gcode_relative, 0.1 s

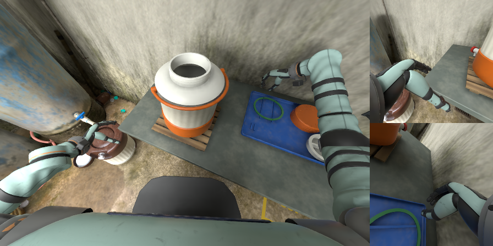R 614 -382 895, -1 0 -100, 79 61 -1, 22, tips 13 22 105, 17 56 105, 4 57 105. L 347 301 880, 32 -62 -72, -88 -47 0, 81, tips 13 11 103, 18 -88 104, 3 -90 105. Base. Camera 136 3 1339, 50 3 -87, 4 -100 -1

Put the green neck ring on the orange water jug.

T1 G91 G1 X0.2 Y-0.8 Z-16.6 A0.0 B0.0 C0.0 S21.9
